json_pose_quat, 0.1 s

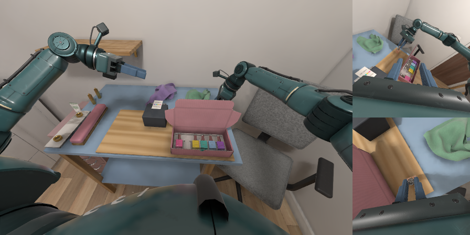R 637 -70 116, 6 39 -92, 98 -17 -1, 17. L 478 211 328, 28 -88 -39, -88 -40 26, 46. Base. Camera 110 17 512, 70 15 -70, 20 -98 0
{"right": {"position": [0.637, -0.070, 0.116], "rotation": [0.135, -0.751, -0.628, -0.152], "gripper": 0.017}, "left": {"position": [0.478, 0.211, 0.328], "rotation": [0.386, 0.739, -0.387, 0.394], "gripper": 0.046}, "base": [0.000, 0.000, 0.000]}

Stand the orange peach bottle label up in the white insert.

{"right": {"position": [0.625, -0.053, 0.162], "rotation": [0.193, -0.744, -0.622, -0.152], "gripper": 0.009}, "left": {"position": [0.477, 0.211, 0.328]}}
